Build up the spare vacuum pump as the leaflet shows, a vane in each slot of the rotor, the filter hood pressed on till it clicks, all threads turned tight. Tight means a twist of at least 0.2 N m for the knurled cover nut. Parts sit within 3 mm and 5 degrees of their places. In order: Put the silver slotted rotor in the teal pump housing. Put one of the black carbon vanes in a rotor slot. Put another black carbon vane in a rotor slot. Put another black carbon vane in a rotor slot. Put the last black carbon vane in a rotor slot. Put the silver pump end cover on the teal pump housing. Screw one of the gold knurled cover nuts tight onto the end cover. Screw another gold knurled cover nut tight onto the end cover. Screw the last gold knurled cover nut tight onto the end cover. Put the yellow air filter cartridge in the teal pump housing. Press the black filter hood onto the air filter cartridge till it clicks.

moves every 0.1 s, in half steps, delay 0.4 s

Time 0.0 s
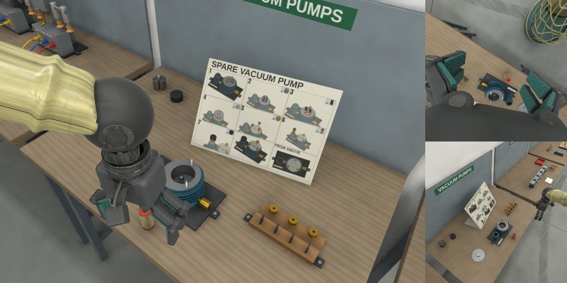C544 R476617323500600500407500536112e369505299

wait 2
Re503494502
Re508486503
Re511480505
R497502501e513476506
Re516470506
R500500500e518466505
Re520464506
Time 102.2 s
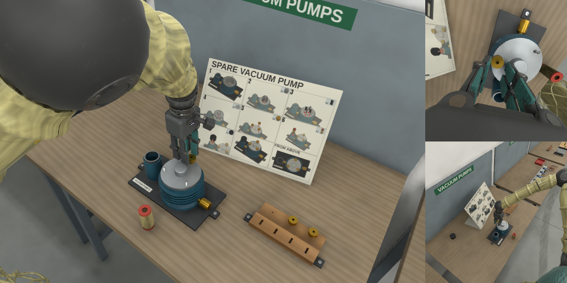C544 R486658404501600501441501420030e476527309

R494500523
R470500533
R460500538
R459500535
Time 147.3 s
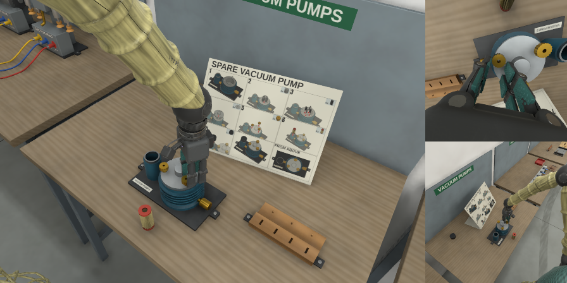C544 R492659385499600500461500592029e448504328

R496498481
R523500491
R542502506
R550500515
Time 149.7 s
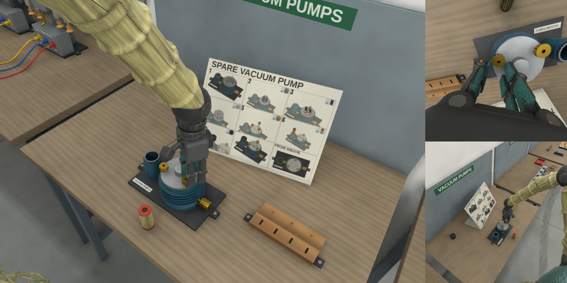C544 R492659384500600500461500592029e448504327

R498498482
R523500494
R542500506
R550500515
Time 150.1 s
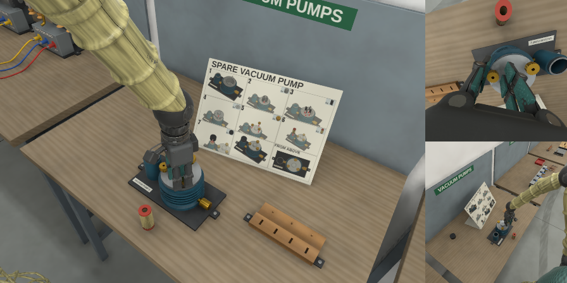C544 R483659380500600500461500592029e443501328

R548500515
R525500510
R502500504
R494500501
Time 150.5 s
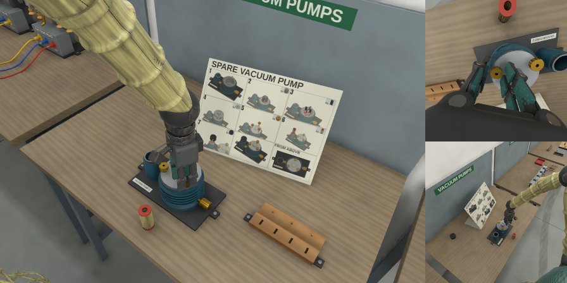C544 R488658381500600500460500592029e445502326

R496500502
hold
hold
hold
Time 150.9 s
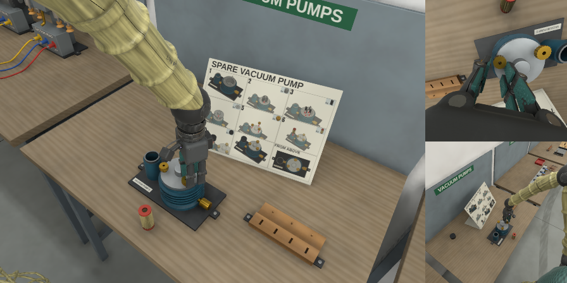C544 R492658383500600500461499592029e448504326

R499500509
R496500517
R481500507e494498501
R461500493
R447498486
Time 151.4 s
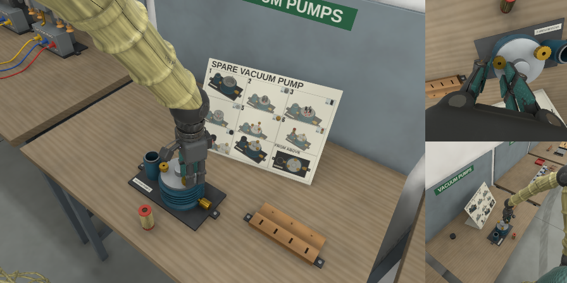C544 R492658383500600500461500592029e447504327

R448496487
R471496483
R498496482
R524498492
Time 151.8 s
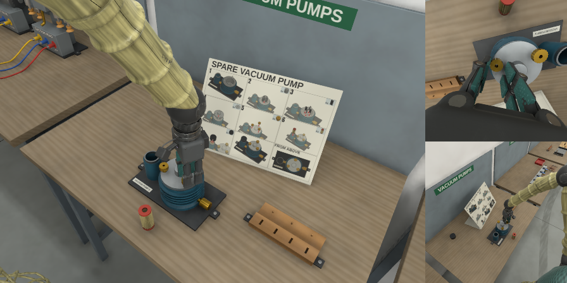C544 R489659383500600499460501592030e445503328

R540502508
R549502516
R547502517
R525500520
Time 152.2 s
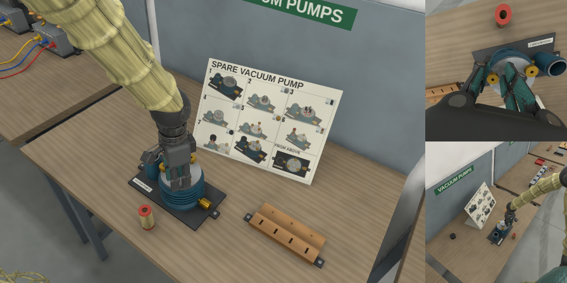C544 R483658380501600500461500592029e442500326

R501500520
R474500509
R457498493
R447498486
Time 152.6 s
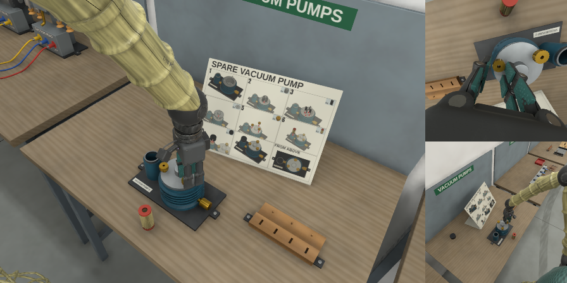C544 R491658383499600500460499592030e448504326

R448496487e481484492
R471498483
R497498483
R523498494
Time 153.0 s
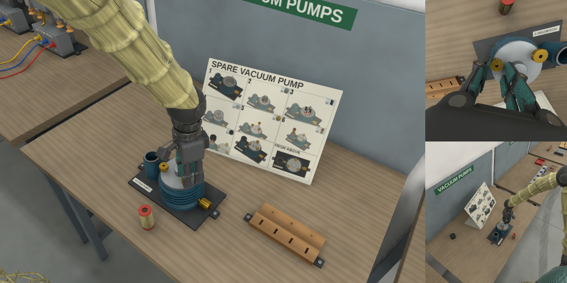C544 R489659383500600500461500592030e445503328

R540500508
R549500516
R545500519
R524500521
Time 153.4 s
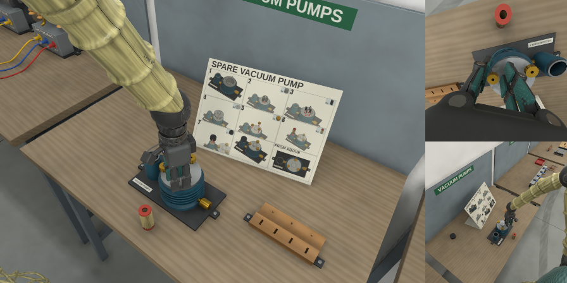C544 R482659380501600500461500592029e443500326

R499500519
R474500507
R456498494
R448498487
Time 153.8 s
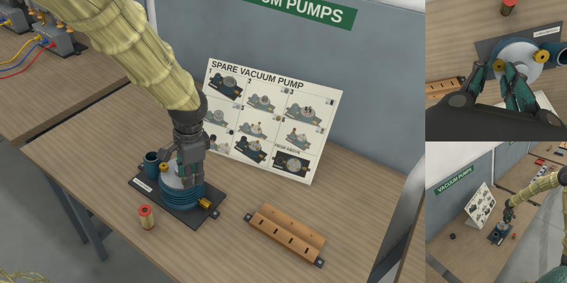C544 R490658382499600500460500592030e448504326

R450498485
R470498484
R497498483
R523498494e520508477
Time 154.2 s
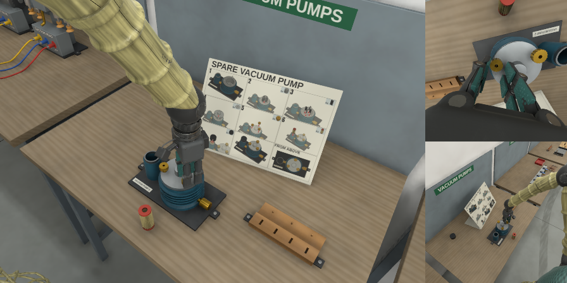C544 R488659383500600500460500592030e445503328

R539500507e528516487
R548500515
R548500518
R529500522
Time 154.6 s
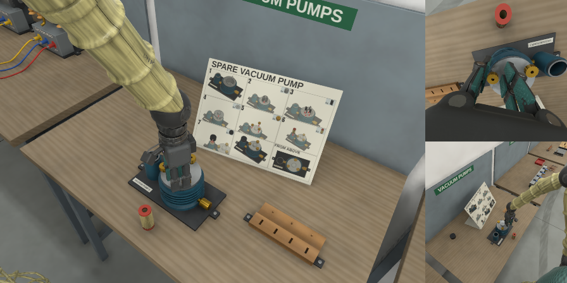C544 R483658380500600500461500592029e442500327

R504502522
R474500509
R456498494
R441498484
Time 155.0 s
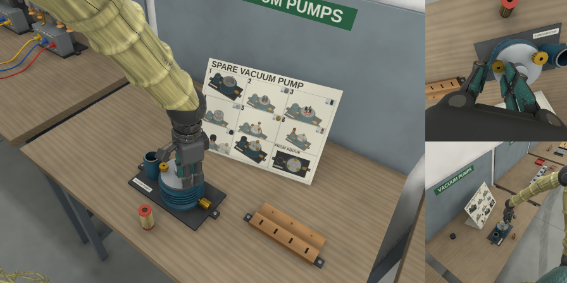C544 R491658383499600500460500592029e448504325

R444496484
R465498488
R490498493
R529498510
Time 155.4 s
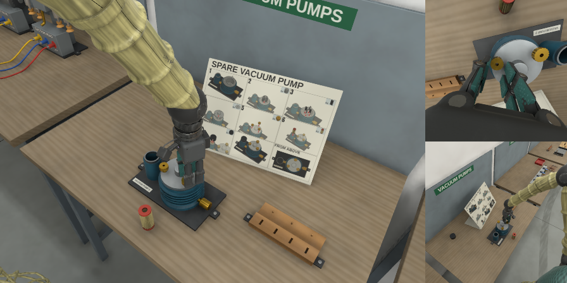C544 R489659383501600500460500592030e445503328

R559498523
R547502520e533522494
R517502507
hold
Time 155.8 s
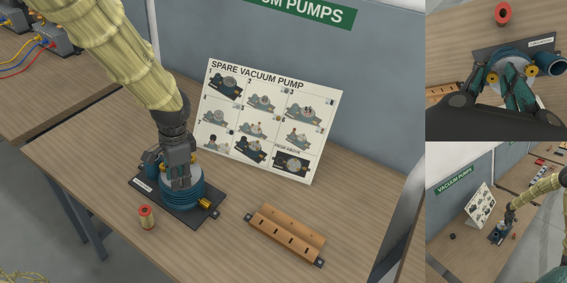C544 R483659381501600500460501592029e442500328

hold
hold
hold
R502502501
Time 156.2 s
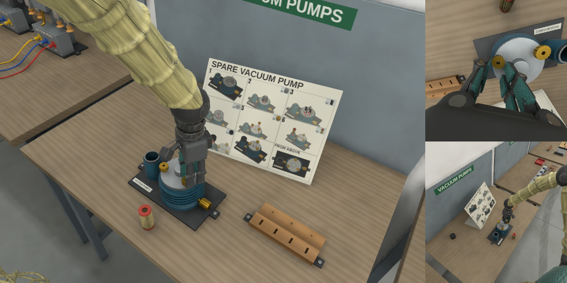C544 R492659384499600500461500592029e448504327

R500502500
hold
hold
R500500500500500500471
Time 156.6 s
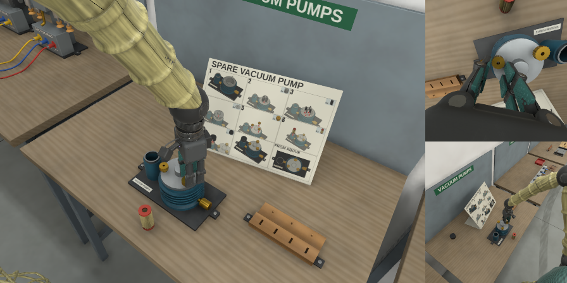C544 R491659384500600500461500592029e448504327

hold
hold
hold
R499498502500502500500
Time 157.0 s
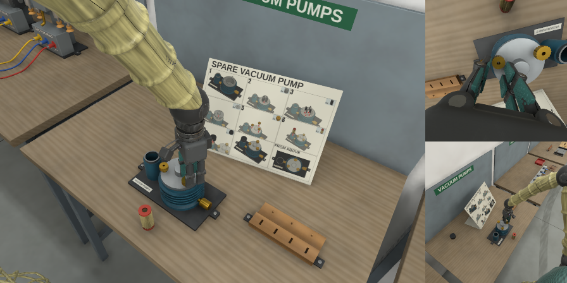C544 R491659384500600500461500592029e448504327

R500498500500516500500
R501498498500530500500
R499498497500530500500
R501498498500522500500
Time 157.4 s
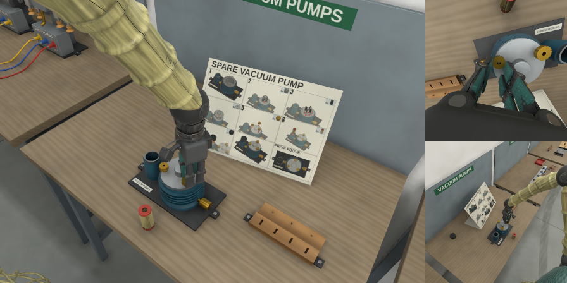C544 R492659384500600500460500592023e448504327

R500498500500520500500
R498498499500518500500
R498498499498516499500
R498498499498516499500
